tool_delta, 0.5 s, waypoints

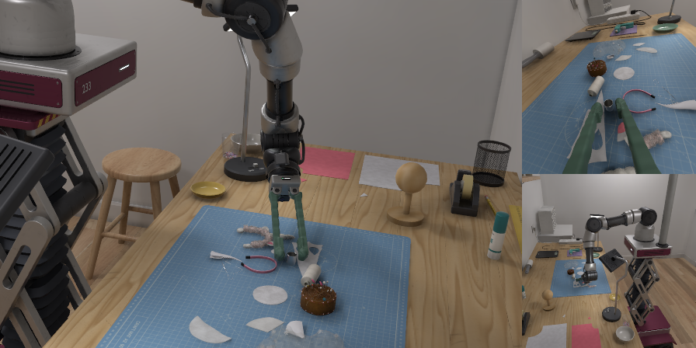R 98 616 1150, 10 57 -81, -99 0 -12, 26. Camera 640, 2 37 93, 100 -7 0

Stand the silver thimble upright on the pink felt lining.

R508499503509492493500
